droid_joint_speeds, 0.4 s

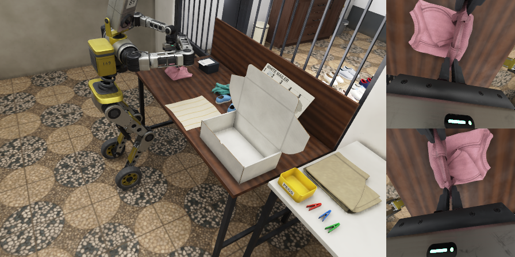R joints 93 20 -93 91 95 -80 -19, 450 -12 893, 0 14 -99, 100 -1 0, 8. L joints 91 35 -92 98 95 -82 -28, 451 97 892, -1 -14 -99, -100 2 0, 7. Torso joints 345. Base. Camera -449 -1559 1824, 44 63 -64, 85 -52 8

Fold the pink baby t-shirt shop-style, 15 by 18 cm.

[-0.13, -0.14, -0.02, -0.43, -0.05, 0.05, -0.30, 0.93, -0.13, -0.16, -0.02, -0.43, -0.06, 0.06, -0.27, 0.94, 0.000, 0.000, 0.000, 0.000]
